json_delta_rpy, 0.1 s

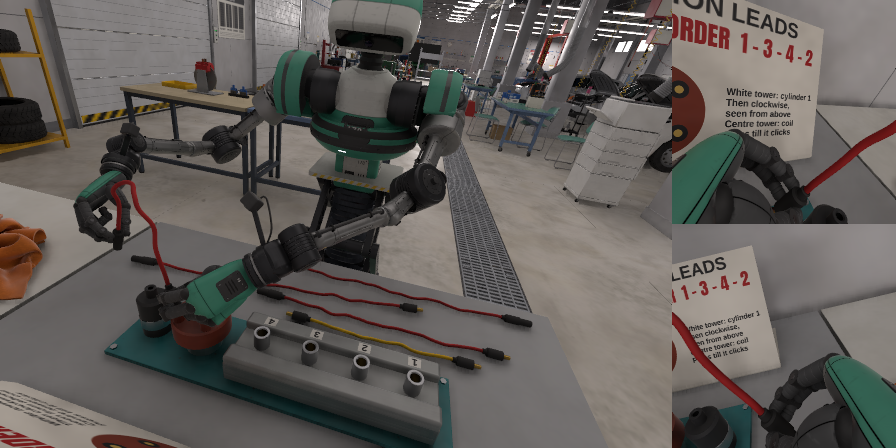R 573 -355 153, 28 68 -68, 92 -38 -1, 12, tips 15 33 124, 24 61 124, 10 61 125, -10 43 56, -22 42 51. L 659 -152 134, -8 -83 -56, -99 10 0, 12, tips 15 -33 124, 24 -60 125, 6 -61 125, -10 -43 56, -22 -42 51. Base. Camera 989 176 523, -86 -19 -48, -28 95 11

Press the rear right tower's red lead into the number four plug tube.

{"right": {"grip": 0.00}, "left": {"position": {"x": 1.6, "y": 2.3, "z": 0.0}, "grip": 0.00}}
